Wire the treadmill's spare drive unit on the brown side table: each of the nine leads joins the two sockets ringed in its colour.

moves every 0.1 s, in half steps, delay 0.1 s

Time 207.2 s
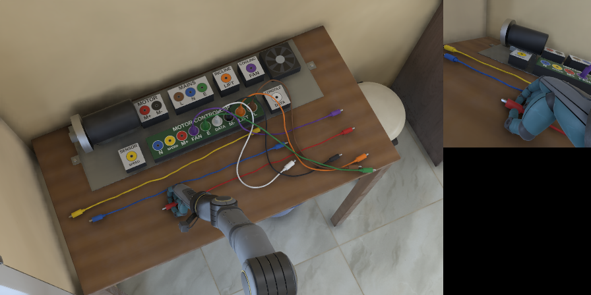C570 R462857340454586480461500592002t515528589i515548591m505537558e517758280

R501454506503492495500i501496499m500500497
R501440508508482489500i501495498
R502434512516472482500m500500498
R502432514519468477500m500500498
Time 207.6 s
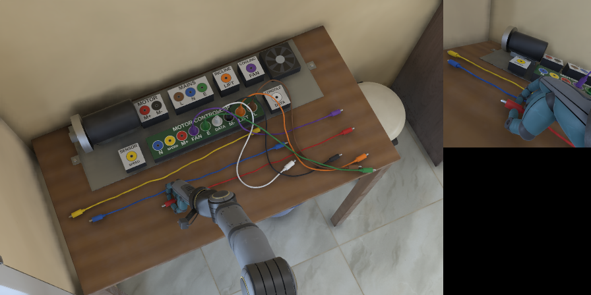C570 R462847341462590481451498587002t515528590i515548592m506537555e516754276

R502432516523464477500
R502430516525464476500
R505430518525464476500m500501498
R507428519527466476500
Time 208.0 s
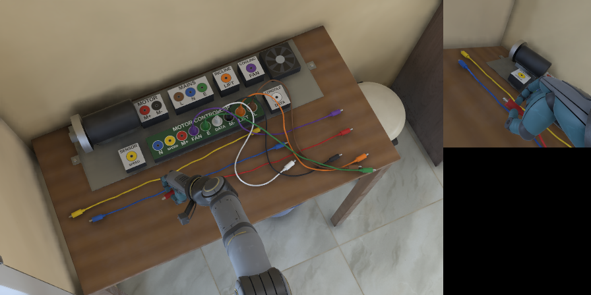C570 R463838344476596487436495577002t515528590i515548592m506537554e514750271

R509430523529466478500t501506498i501494497
R516430524531468479500
R522436525531468479500
R530440528533472479500
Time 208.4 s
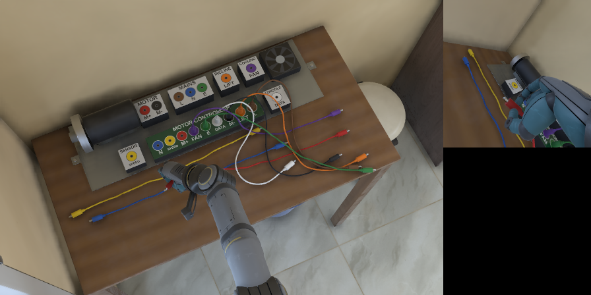C570 R466826348489599501422491562002t515528590i515548592m506538552e514748267

R539450531535474479500
R548460536538478480500
R546470542540480480500
R538480553541484478500
